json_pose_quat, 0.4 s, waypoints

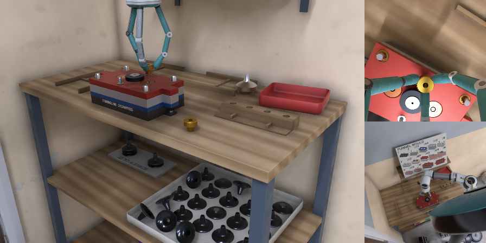R 541 20 93, 0 0 -100, 12 -99 0, 22, tips 0 -17 199, 15 10 199, -15 8 199. Base. Camera 12 -693 311, 62 68 -39, 74 -68 -2
{"arm": {"position": [0.541, 0.020, 0.093], "rotation": [0.000, -0.998, -0.059, -0.001], "gripper": 0.022, "thumb": [0.000, -0.017, 0.199], "index": [0.015, 0.010, 0.199], "middle": [-0.015, 0.008, 0.199]}, "base": [0.000, 0.000, 0.000]}

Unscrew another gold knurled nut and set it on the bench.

{"arm": {"position": [0.541, 0.020, 0.094], "rotation": [0.002, -0.842, -0.539, 0.001], "gripper": 0.007, "thumb": [0.000, 0.003, 0.192], "index": [-0.009, -0.007, 0.188], "middle": [0.011, -0.004, 0.188]}}
